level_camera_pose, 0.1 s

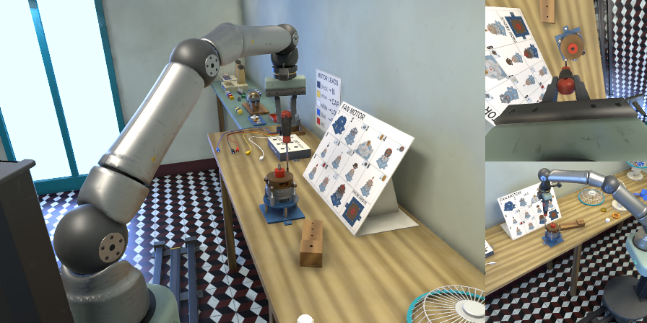R 104 325 1104, 0 100 0, -100 0 4, 29. Base. Camera 610, -2 38 93, 100 7 0
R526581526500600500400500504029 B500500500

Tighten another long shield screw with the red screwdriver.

R526581526500600500409500458021
